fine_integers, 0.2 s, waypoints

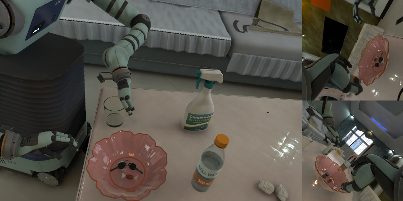R 417 -341 603, 59 26 -77, 70 31 64, 50, tips 12 8 104, 17 71 105, 3 70 105. L 536 -132 593, 47 -20 -86, -31 87 -37, 20, tips 14 -17 90, 14 -63 91, 5 -37 62. Camera 665 -659 1127, -10 75 -65, 97 22 11
41684,-34132,60298,14412,22181,8083,5030,1231,773,10449,1723,7097,10526,323,7029,10540,53624,-13235,59334,-5515,26140,-4194,2044,1356,-1657,9032,1382,-6270,9095,522,-3652,6214

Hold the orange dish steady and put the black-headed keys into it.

done
